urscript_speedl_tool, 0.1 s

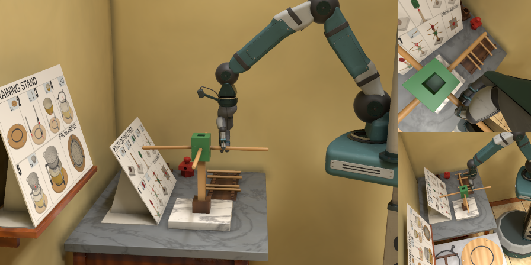R 78 503 1711, -3 80 -60, 9 60 79, 7, tips 15 35 124, 21 57 126, 4 58 126. Base. Camera 754, 0 26 97, 100 0 0

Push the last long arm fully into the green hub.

speedl(in_tool([0.016, -0.002, 0.002, 0.00, 0.00, 0.00]), a=5)
rq_move(255)
set_thumb([0.000, 0.000, 0.000])
set_index([0.000, 0.000, 0.000])
set_middle([0.000, 0.000, 0.000])
set_base([0.000, 0.000, 0.00])
